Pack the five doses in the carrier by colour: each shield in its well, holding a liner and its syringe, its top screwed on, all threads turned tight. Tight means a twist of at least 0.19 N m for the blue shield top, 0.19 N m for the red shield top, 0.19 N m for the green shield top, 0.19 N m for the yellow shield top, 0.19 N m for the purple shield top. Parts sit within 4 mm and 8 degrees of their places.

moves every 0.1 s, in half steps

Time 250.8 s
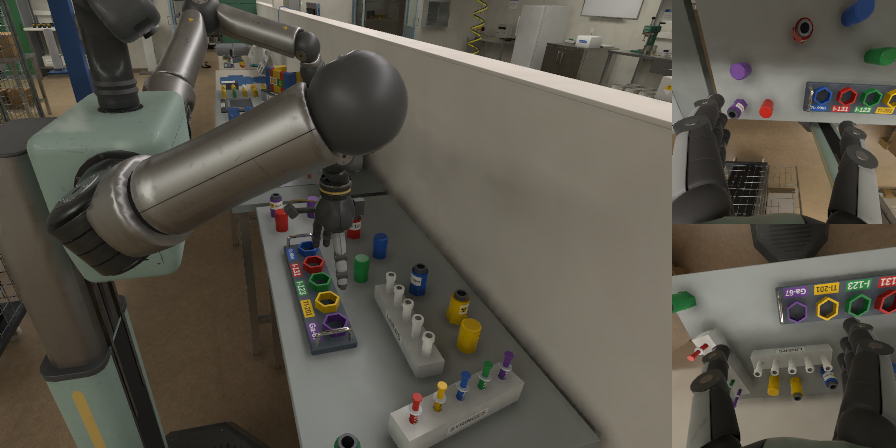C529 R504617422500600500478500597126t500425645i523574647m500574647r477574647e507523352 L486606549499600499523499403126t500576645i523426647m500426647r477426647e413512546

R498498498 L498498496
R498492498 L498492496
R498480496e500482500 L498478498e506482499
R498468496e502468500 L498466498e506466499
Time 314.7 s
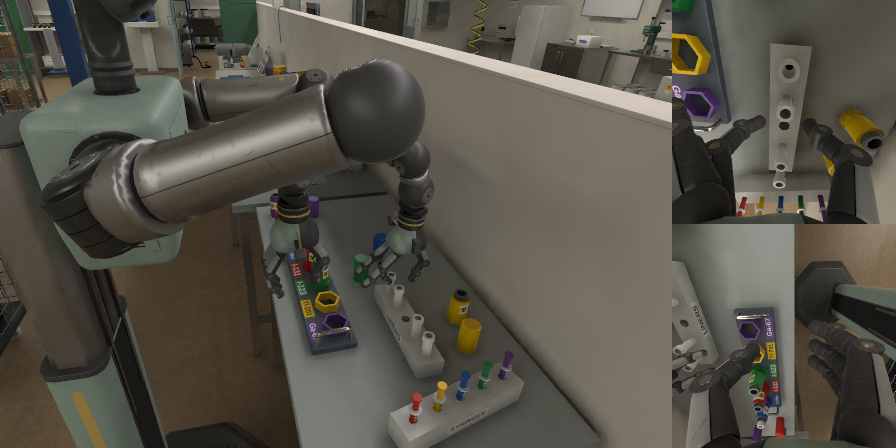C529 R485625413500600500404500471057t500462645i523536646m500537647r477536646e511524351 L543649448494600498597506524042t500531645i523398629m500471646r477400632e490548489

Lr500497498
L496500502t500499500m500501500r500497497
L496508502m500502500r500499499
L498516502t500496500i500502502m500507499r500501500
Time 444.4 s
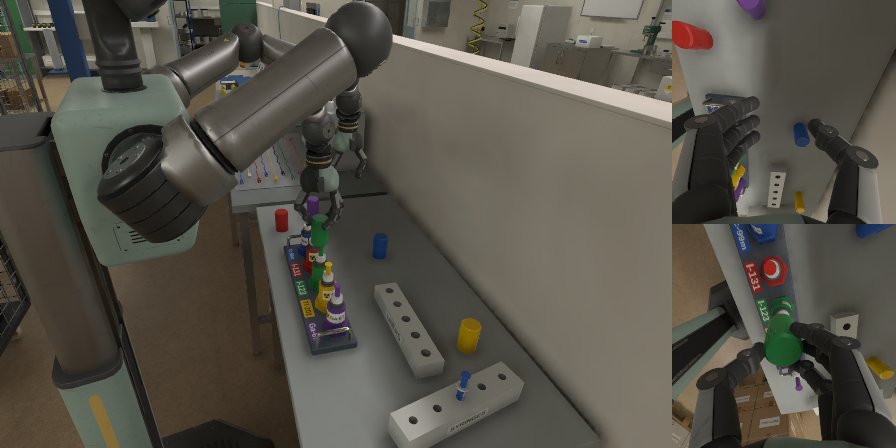C529 R495622473503600500599497512036t500472644i523515646m500526646r477508647e509514408 L512626549500600500596500529056t500538645i523464647m500464647r477464647e440529546

hold
hold
hold
R498496498
hold
hold
R500496496
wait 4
R498506496500500496500
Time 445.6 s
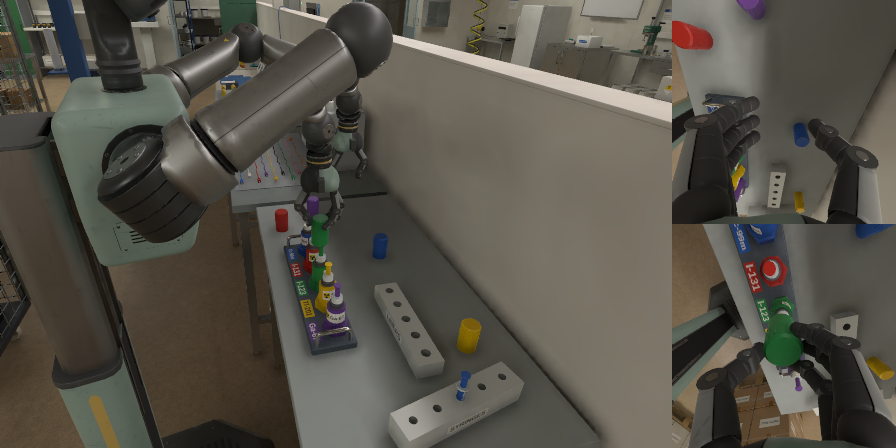C529 R495622473503600500599497512036t500472644i523515646m500526646r477508647e509514408 L512626549500600500596500529056t500538645i523464647m500464647r477464647e440529546

R498520498498500494500m500483495r500484493
R496534498e494518527
R498540498e500524524
R500538496e505526518
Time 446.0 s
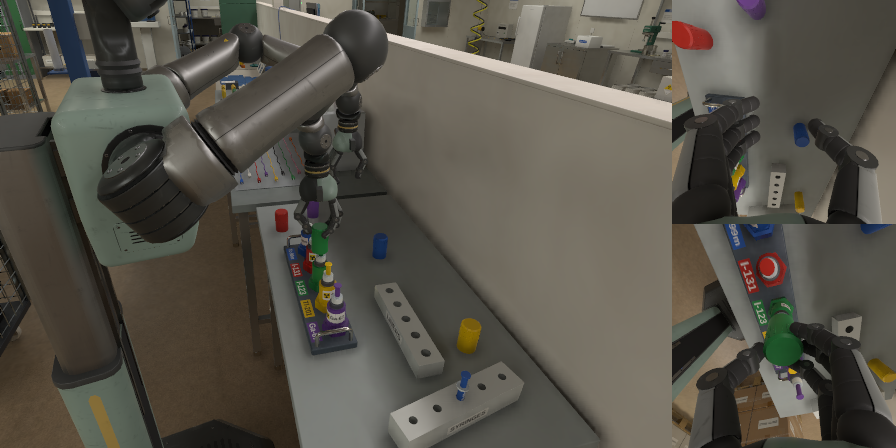C529 R495630473505600499599495512036t500472644i523515646m500526646r477508647e508517413 L512626549500600500596500529056t500538645i523464647m500464647r477464647e440529546

R500532496500500500500
R498522496
R498514496
R498508498
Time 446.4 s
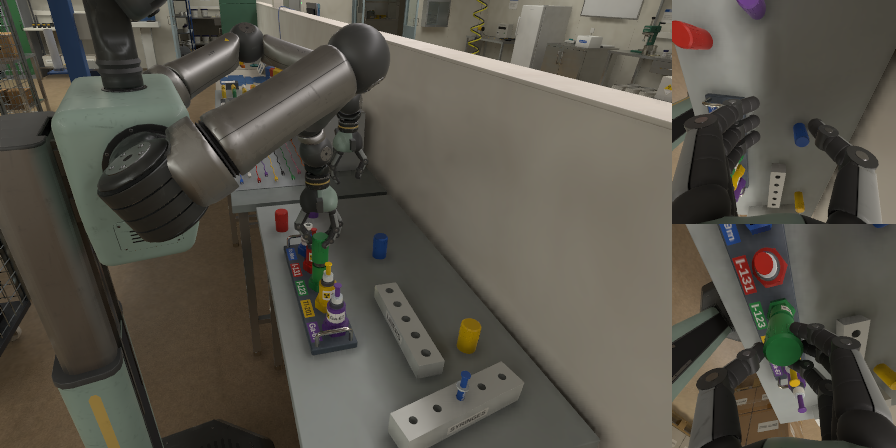C529 R495636473505600499599495512036t500472644i523515646m500526646r477508647e509521415 L512626549500600500596500529056t500538645i523464647m500464647r477464647e440529546

R498504498
hold
R498498496
hold
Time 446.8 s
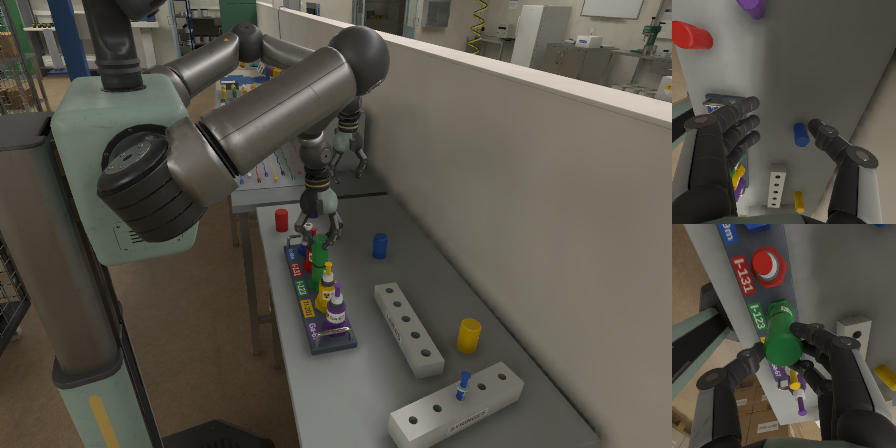C529 R496637473506600499599495512036t500472644i523515646m500526646r477508647e509522415 L512626549500600500596500529056t500538645i523464647m500464647r477464647e440529546

hold
R498498498500514500500
R498498498500532500500
R498498498502556502500
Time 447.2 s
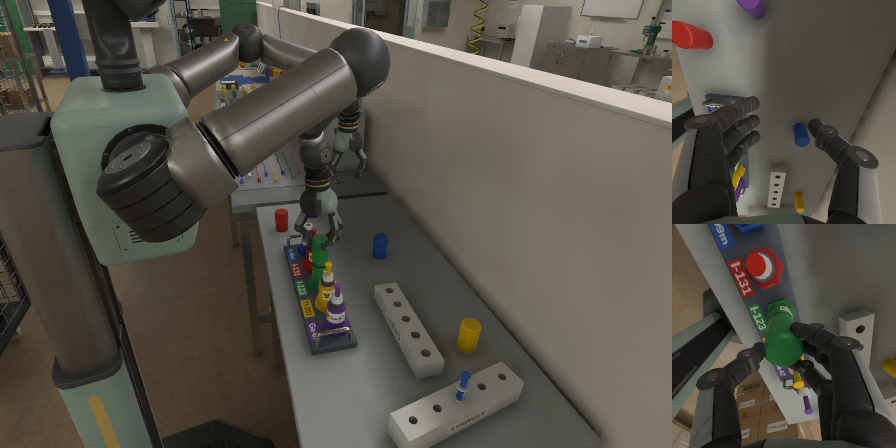C529 R495637473505600498600495500036t500472644i523515646m500526646r477508647e510523415 L512626549500600500596500529056t500538645i523464647m500464647r477464647e440529546

R498498498502576502500
R498498498502594504500
R498498500502604504500
R498498498504608502500
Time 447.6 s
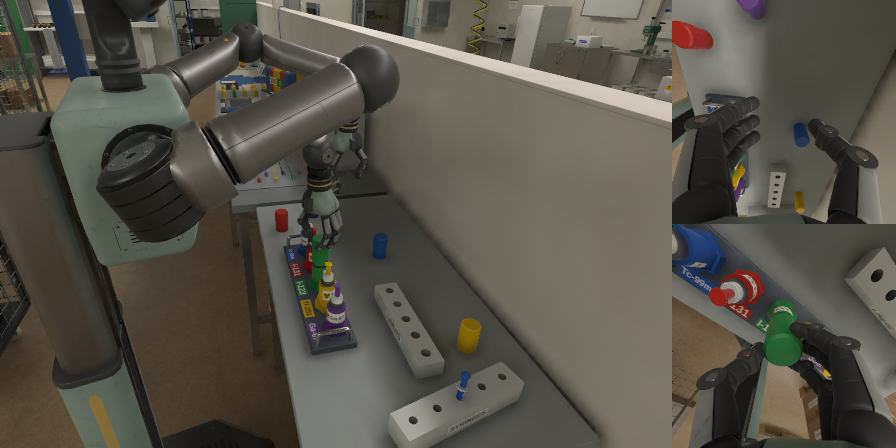C529 R495637473502600497579497439036t500472644i523515646m500526646r477508647e514529413 L512626549500600500596500529056t500538645i523464647m500464647r477464647e440529546

R498498498504608500500
R498498500504608502500
R500498500504610502500e515528487
R500496500504610500500
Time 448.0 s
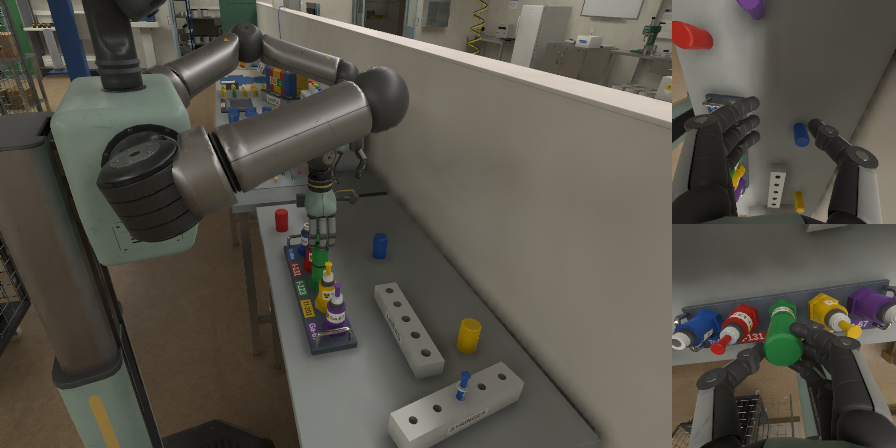C529 R495638473500600499510499401036t500472644i523515646m500526646r477508647e517535410 L512626549500600500596500529056t500538645i523464647m500464647r477464647e440529546

R500496500502610498500e504510498
R500496500502608500500e502502498
R502496500502610500500e502504498
R502496498502608498500e500500500
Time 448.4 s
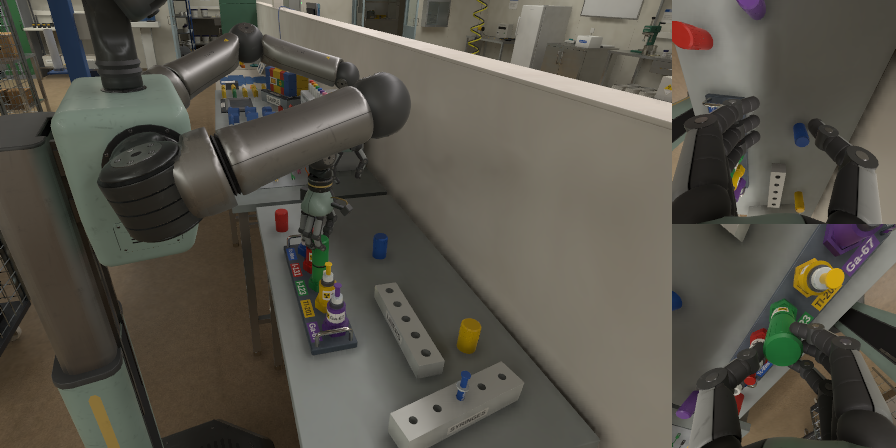C529 R495638473500600499443499418036t500472644i523515646m500526646r477508647e518537410 L512626549500600500596500529056t500538645i523464647m500464647r477464647e440529546

R502496498502608498500e502502498
R502496498502610498500e500502500
R502496498500610498500e500502500
R502496498500608498500e500504502
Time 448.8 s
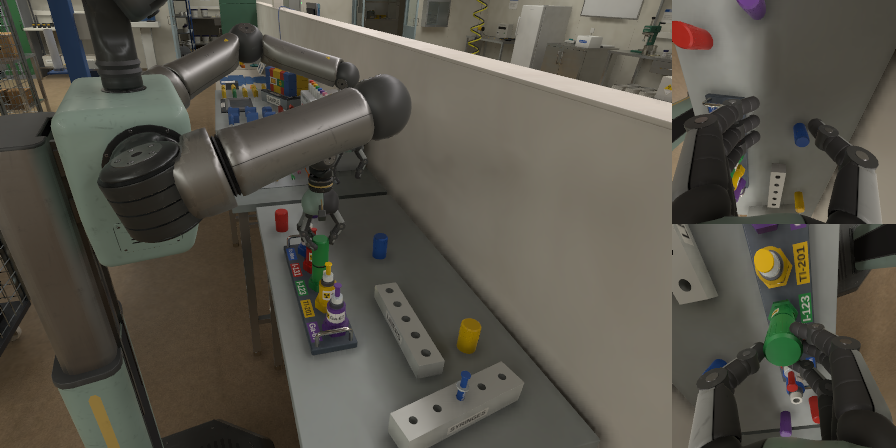C529 R495638474499600500400499495036t500472644i523515646m500526646r477508647e518538410 L512626549500600500596500529056t500538645i523464647m500464647r477464647e440529546

R502496496500610498500e498496502
R502496496500610498500e500500500
R502496496500608498500e496492502
R500494496500608498500
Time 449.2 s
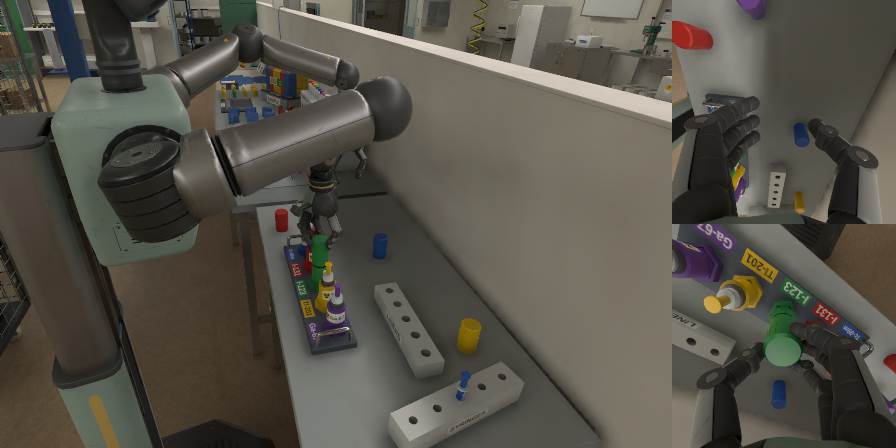C529 R495638474499600501427499569036t500472644i523515646m500526646r477508647e519537409 L512626549500600500596500529056t500538645i523464647m500464647r477464647e440529546

R500496496498610498500e498498504
R499496494498608500500e496494504
R500496496498608500500e498502504
R499496494498600500500e496496504
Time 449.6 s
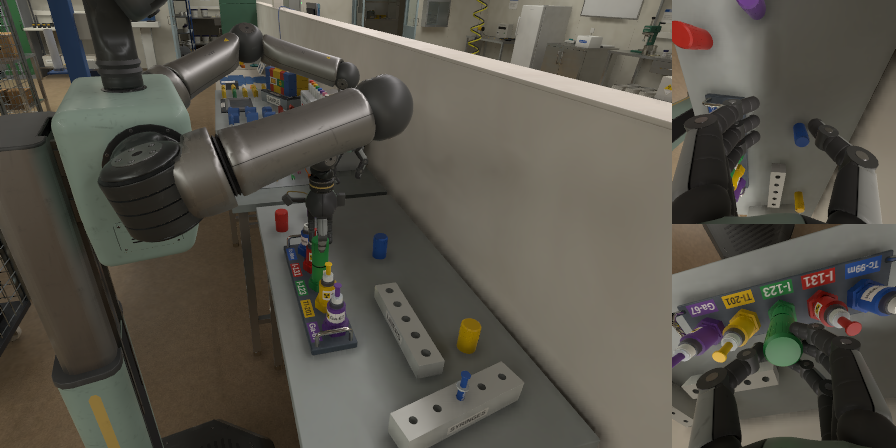C529 R496638473500600501500499600036t500471644i523515646m500526646r477508647e519538409 L512626549500600500596500529056t500538645i523464647m500464647r477464647e440529546

R498496494498588500500m500483494r500485493
R498496496498566500500e498504504
R498498496498544500500t500523492i500488495m500487496r500489495
R496496496498522500500t500508498i500496499m500496499r500496499
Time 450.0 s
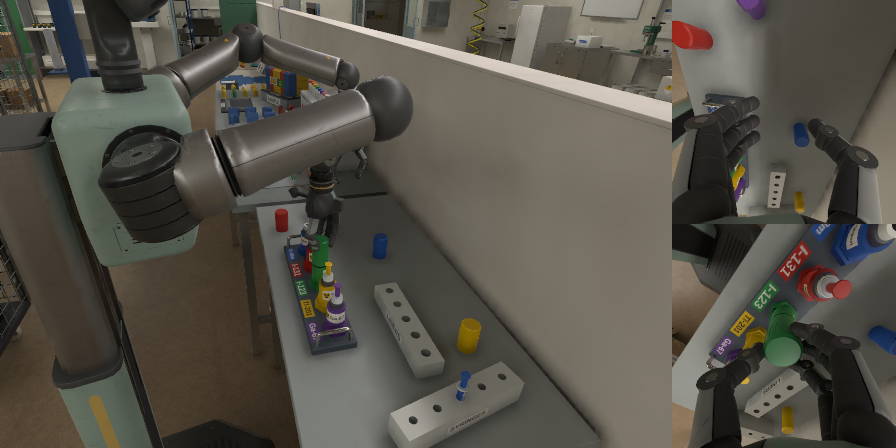C529 R496638473500600501549499587036t500471644i523515646m500525646r477508647e519538409 L512626549500600500596500529056t500538645i523464647m500464647r477464647e440529546

Rt500499500i500501500m500500501r500501500
R496496498m500501500
R496496498i500501500m500501500r500501500
R496496498500486500500t500500499i500501500m500501500
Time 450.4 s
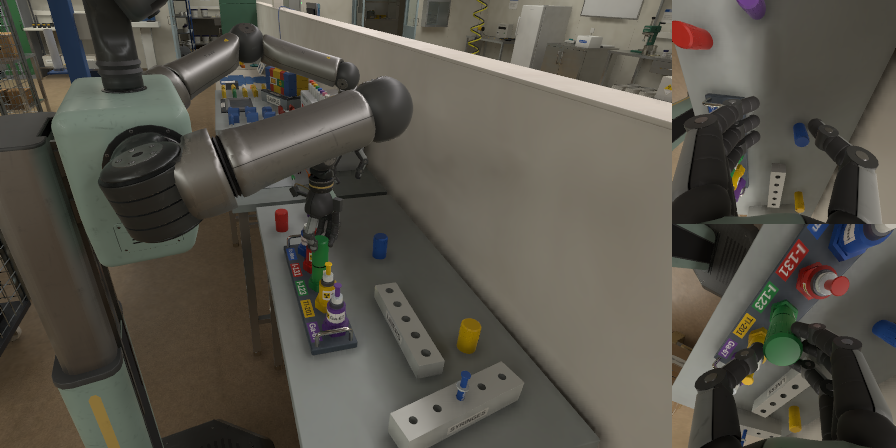C529 R496638473500600500551500586041t500469645i523517647m500527646r477510647e519538409 L512626549500600500596500529056t500538645i523464647m500464647r477464647e440529546

R496496498500470500500t500498500i500503500m500503500r500503500
R498498498500446500500t500493500i500509499m500507500r500509499
R498498498500424502500t500488500i500517499m500510500r500515498
R498498496500408502500t500491500r500519498e490476505
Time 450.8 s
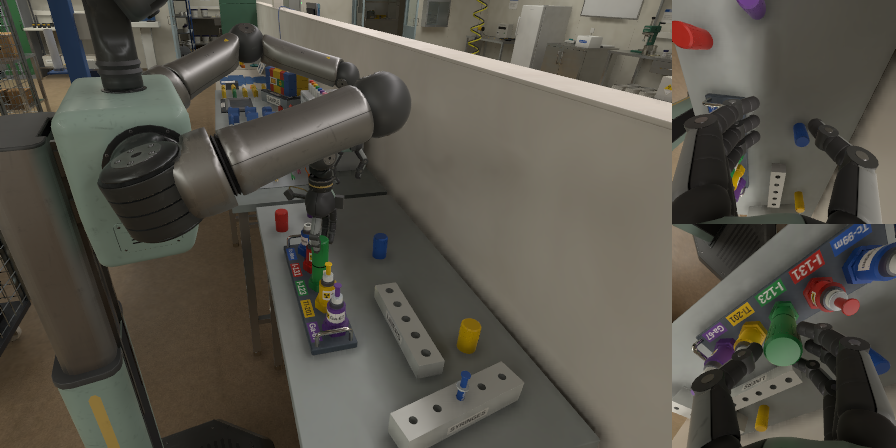C529 R495638473500600500515500599052t500464644i523526646m500534646r477517646e518536410 L512626549500600500596500529056t500538645i523464647m500464647r477464647e440529546

R500498496502400500500t500495500i500509500m500504500r500519499
R500500496502396500500t500499500m500501500r500513500
R498500496500394500500t500501500m500498500r500506501e487476509
R500498496500392500500t500502500
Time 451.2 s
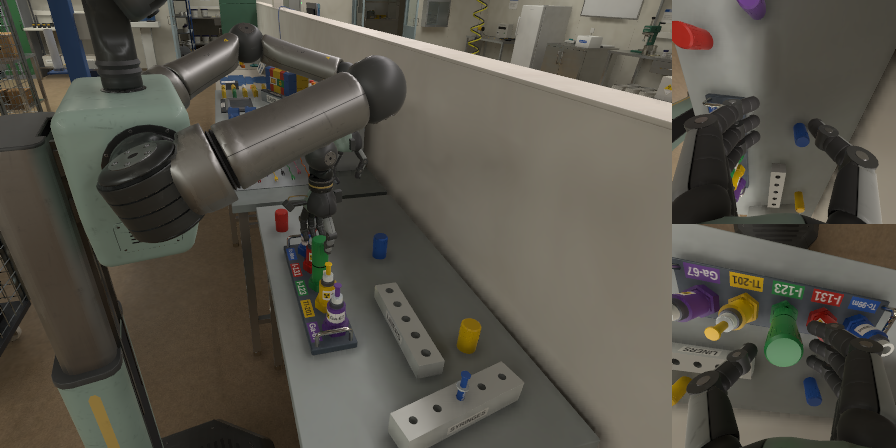C529 R495638473500600500442500582060t500459644i523535646m500537646r477535646e515530411 L512626549500600500596500529056t500538645i523464647m500464647r477464647e440529546

R500498496500394500500t500503501e483470509
R498498496502394500500t500504500
R498498498502394500500t500503500m500499500
R500500496500394500500t500502500e479474512
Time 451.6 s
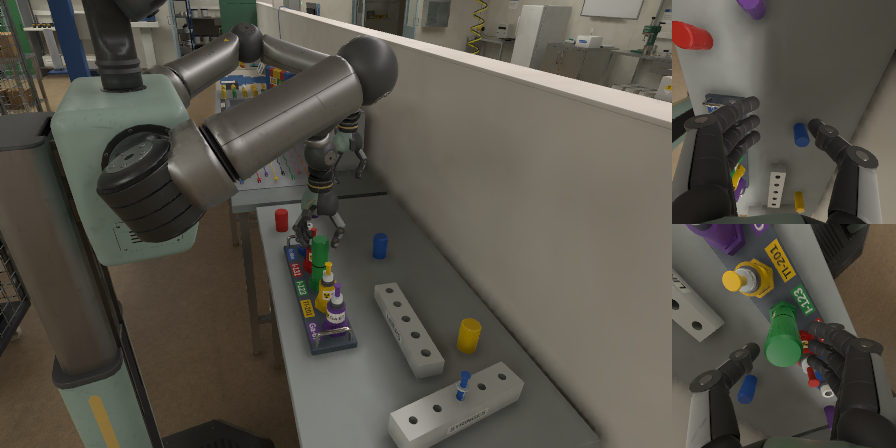C529 R495638473500600500401500516055t500462645i523535646m500536646r477535646e512524413 L512626549500600500596500529056t500538645i523464647m500464647r477464647e440529546

R500500496500394500500
R498498496500394500500
R500498498502392500500e477474512
R500498498502394500500
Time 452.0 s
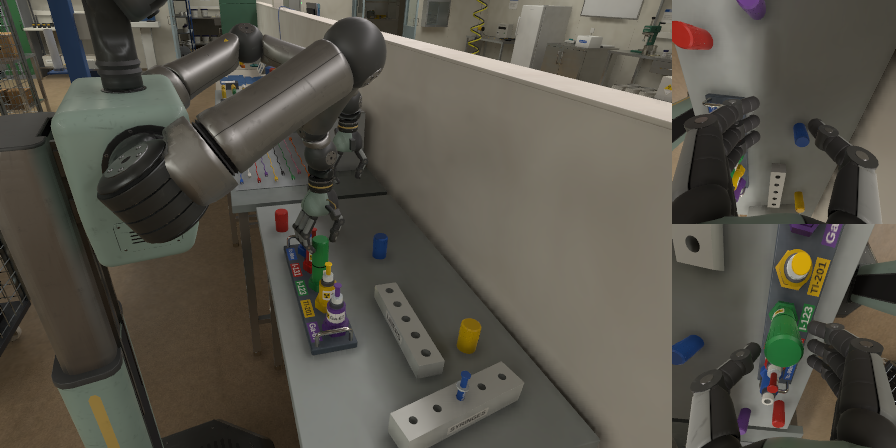C529 R495638473500600500414500449054t500463645i523535646m500535646r477535646e507518415 L512626549500600500596500529056t500538645i523464647m500464647r477464647e440529546

R498498496500394500500
R498498496500394500500e489492507
R500498498500396500500e498498502
R500498496500396500500e502504502
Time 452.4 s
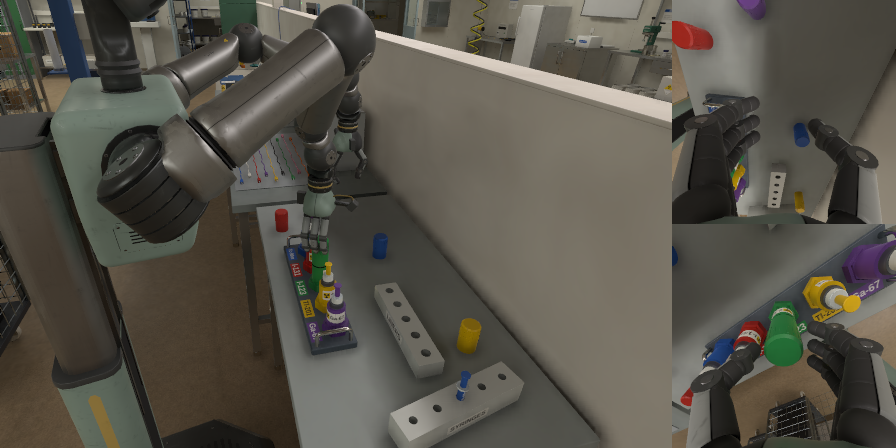C529 R495638473500600500486500401054t500463645i523535646m500535646r477535646e504515417 L512626549500600500596500529056t500538645i523464647m500464647r477464647e440529546

R500498496502392500500t500501500i500499500m500498500r500499500
R500500496502394502500t500505500i500495500m500495500r500495500e500502502
R500498498500394500500e506508499
R498498498500394500500t500505500i500496500m500495500r500495500e502506502
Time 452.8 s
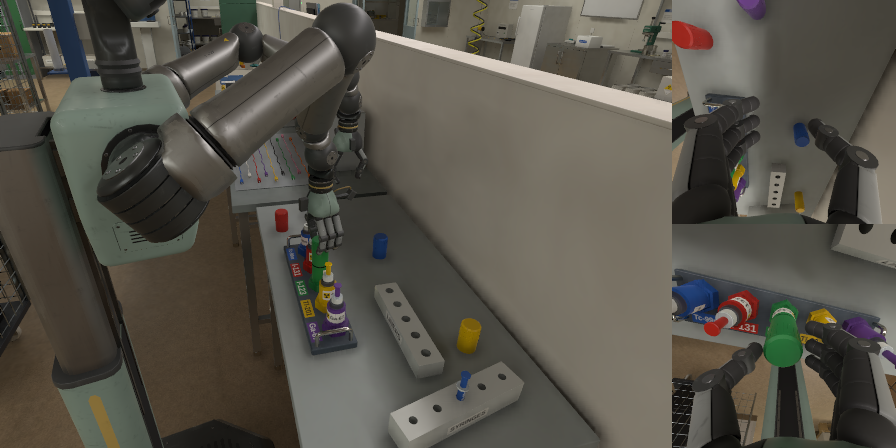C529 R495638473500600500561500421048t500466645i523531646m500532646r477532646e504515417 L512626549500600500596500529056t500538645i523464647m500464647r477464647e440529546

R498498498500396500500t500505500i500496500m500495500r500495500e504506500
R498498496500394500500t500505500i500496500m500495500r500495500
R500498496502394502500t500505500i500496500m500495500r500495500e500502502
R500498498502402502500t500499500i500496500m500501500r500495500
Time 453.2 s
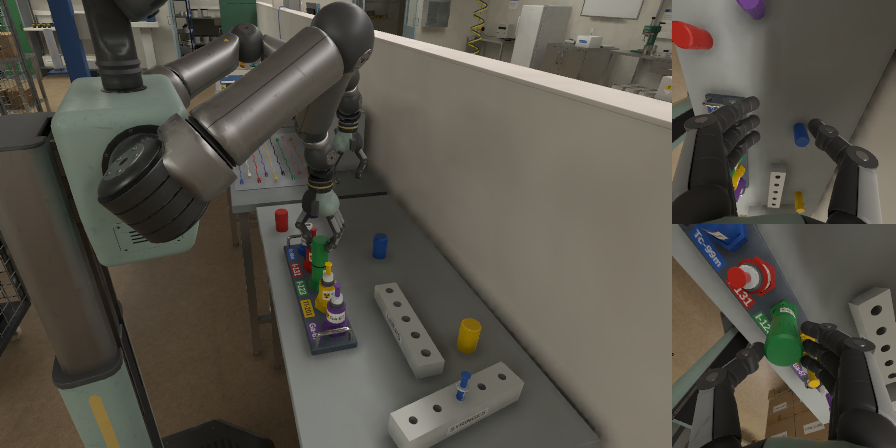C529 R495638473500600500599500488040t500470645i523527646m500528647r477526646e503514417 L512626549500600500596500529056t500538645i523464647m500464647r477464647e440529546

R500500498500416500500t500499500i500496500m500501500r500495500
R498498496500434500500i500496500r500495500
R498498496500458500500i500496500r500495500
R500500496500478500500i500496500r500495500
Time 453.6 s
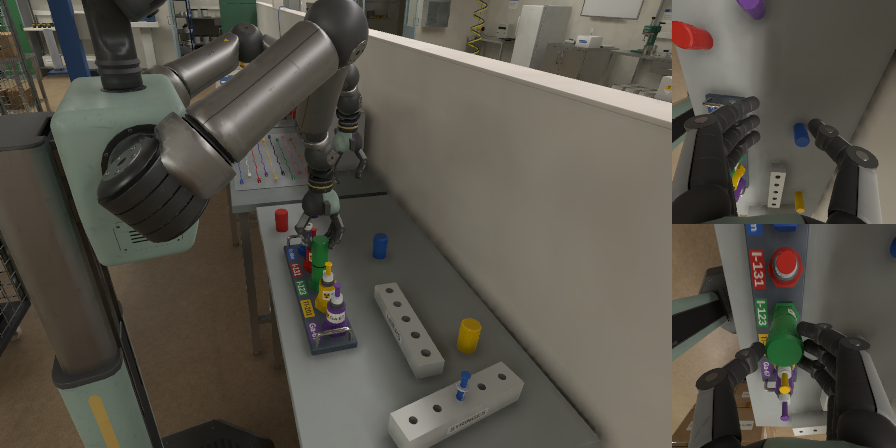C529 R495638473500600500594500534043t500469645i523523646m500529647r477521646e500512418 L512626549500600500596500529056t500538645i523464647m500464647r477464647e440529546

R500502496i500496500r500495500
Ri500496500r500495500
Ri500496500r500495500
Ri500501500r500495500
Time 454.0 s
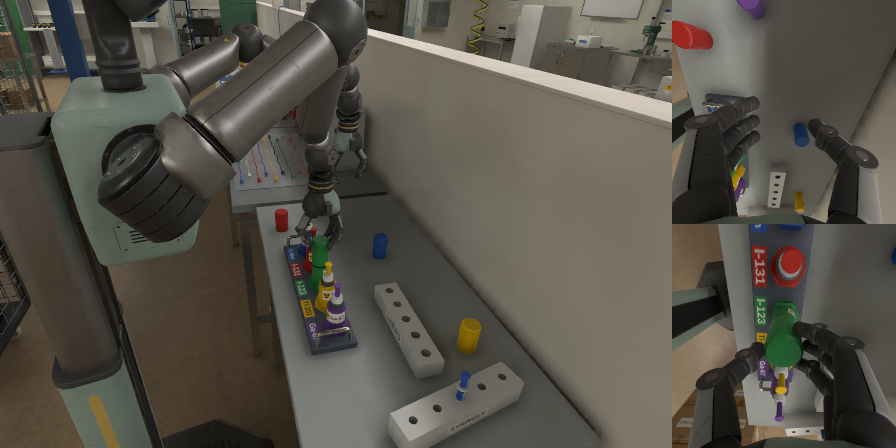C529 R495638473500600500592500539043t500469645i523519646m500529647r477514647e500512418 L512626549500600500596500529056t500538645i523464647m500464647r477464647e440529546

Rt500501500i500501500m500499500r500499500
Rt500513496i500494498m500493498r500495497
Rt500522493i500489497m500488497r500490496
Rt500519494r500491496
Rt500520493i500490497m500488497r500490496
hold
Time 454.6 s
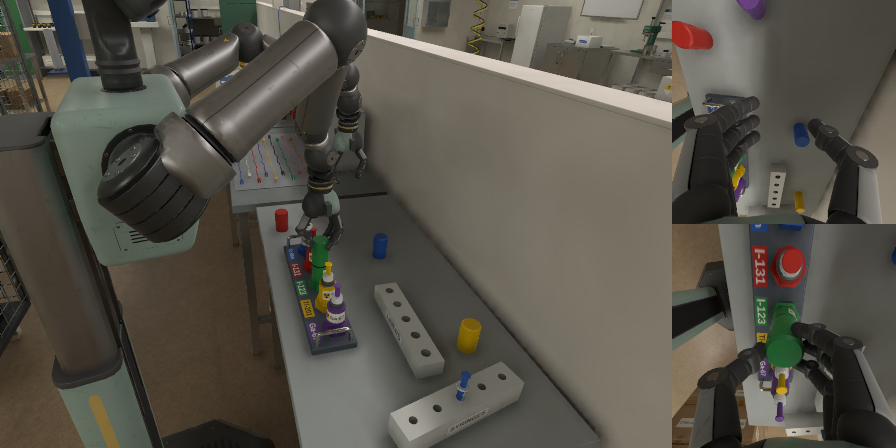C529 R495638473500600500592500539037t500473644i523517646m500527646r477513646e500512419 L512626549500600500596500529056t500538645i523464647m500464647r477464647e440529546

Rt500521493i500490497m500487497r500489496
R500496498502502500500
R498496498502514500500
R498498498500530500500t500524491i500488495m500485496r500488495
R498498498500552500500t500523492i500489496m500486497
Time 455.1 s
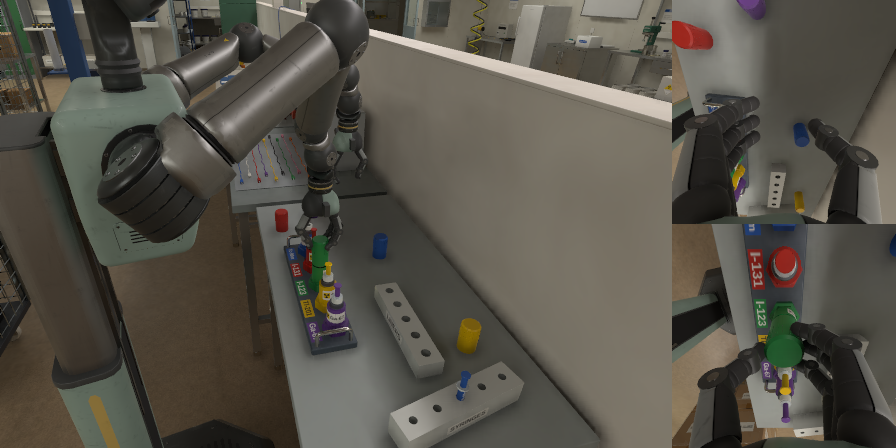C529 R495638473500600500596499529037t500473644i523516646m500527646r477513646e501513418 L512626549500600500596500529056t500538645i523464647m500464647r477464647e440529546

R498496498500574500500t500521493i500490497m500487497r500489496
R498498498500590500500
R498498500500600500500
R498496500500604500500t500522492i500489496m500486496
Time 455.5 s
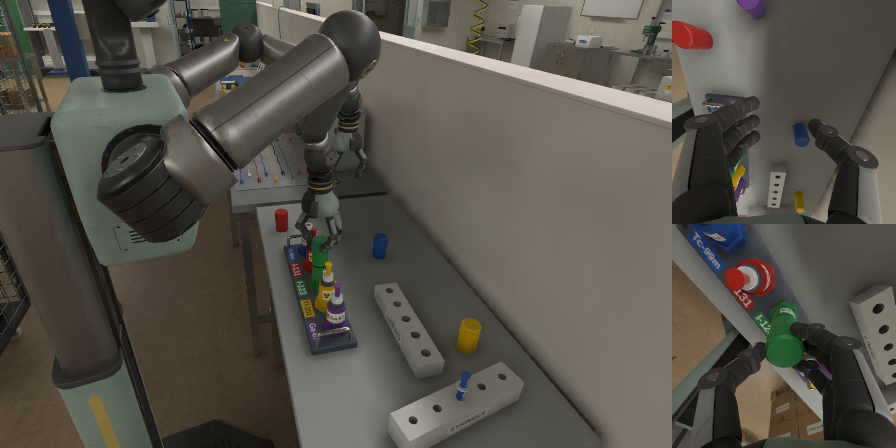C529 R495638473501600500594500466037t500473644i523516646m500527646r477513646e506517416 L512626549500600500596500529056t500538645i523464647m500464647r477464647e440529546

R498498500500604500500t500525491i500488495m500484496r500487495
R498498500500606500500t500528489i500486494m500483495r500485494
R498496500500606500500t500529488i500485494m500482495r500484494
R498496500500604500500
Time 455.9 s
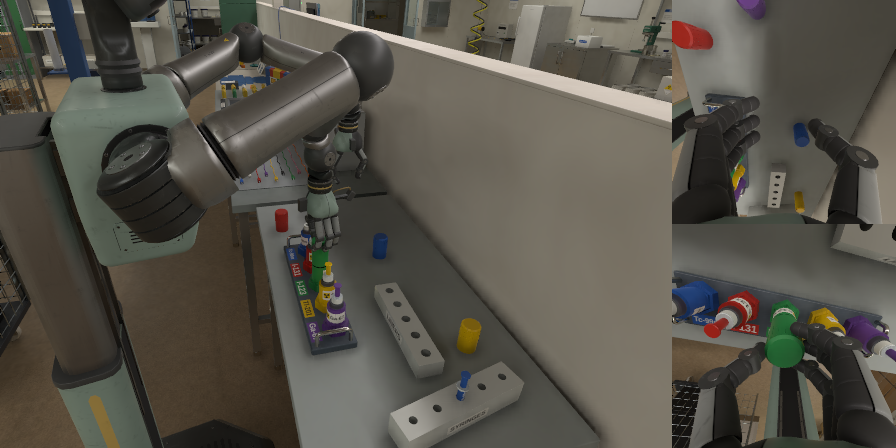C529 R495639473500600500543499410036t500473644i523516646m500527646r477513646e511524414 L512626549500600500596500529056t500538645i523464647m500464647r477464647e440529546

R498496502502604500500
R498496502502606500500e514526495
R500496500500606500500
R500496500500604500500
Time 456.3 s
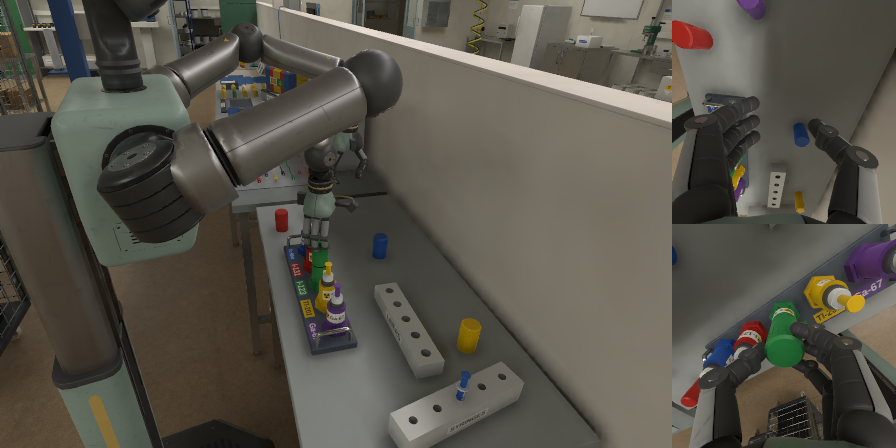C529 R495639474500600500467500406036t500474644i523516646m500527646r477513646e515530412 L512626549500600500596500529056t500538645i523464647m500464647r477464647e440529546

R500496500500606500500
R500496500502606500500
R500496500502604498500e510524495
R500496500500606498500
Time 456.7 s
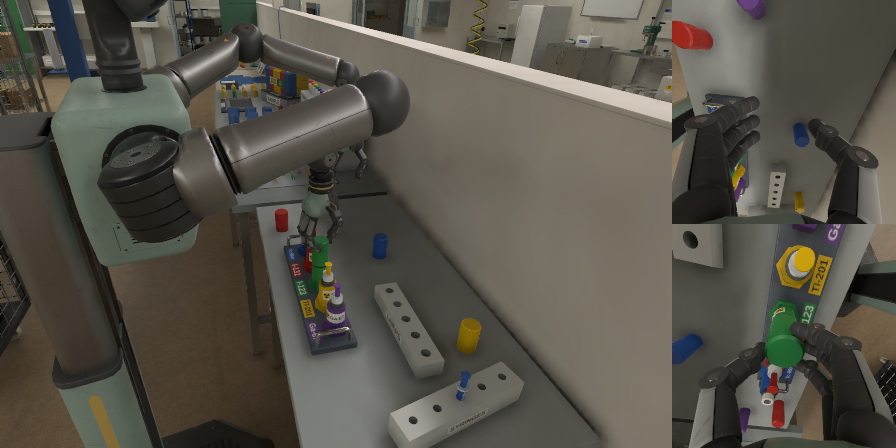C529 R495639474500600500410500457036t500474644i523516646m500528646r477513646e518537411 L512626549500600500596500529056t500538645i523464647m500464647r477464647e440529546

R500496500500604500500e502508500
R500496498500604500500e500500500
R502496498500606498500
R500496498500606498500e500500500
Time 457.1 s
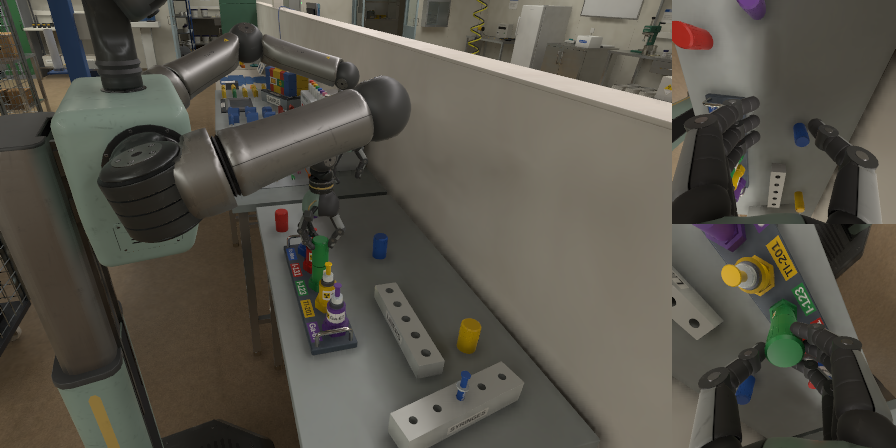C529 R496639474500600500406500533036t500473644i523516646m500527647r477513646e519539410 L512626549500600500596500529056t500538645i523464647m500464647r477464647e440529546

R500496496500606500500t500526490i500487495m500483495r500486494e500494498
R500496496500604500500t500529488i500485494m500481494r500485493e498492500
R500496496500604500500e500498500
R500496496500604500500e502504498
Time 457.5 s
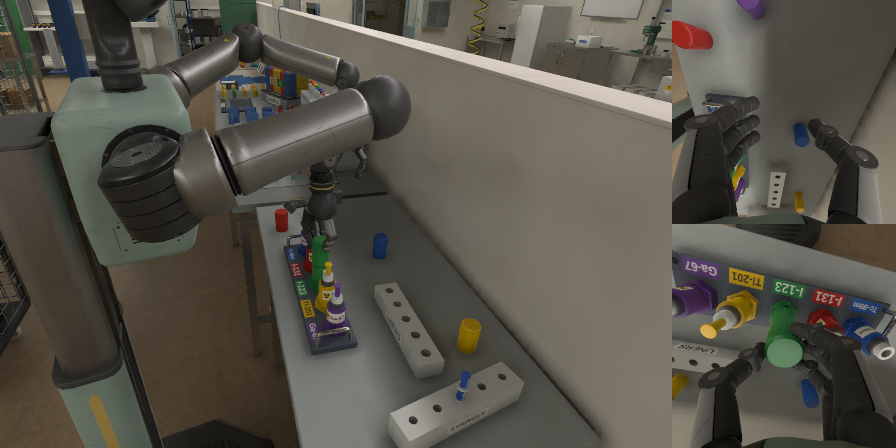C529 R496639473500600500456500590036t500473644i523516646m500527646r477512646e518538410 L512626549500600500596500529056t500538645i523464647m500464647r477464647e440529546

R498496496500604500500t500526490i500486495m500483495r500486494e500500500
R498496496500596500500t500521492i500489496m500485496r500489495
R498496496500584500500t500524491i500488495m500484496r500487495e504510498
R498496496500564500500r500488495
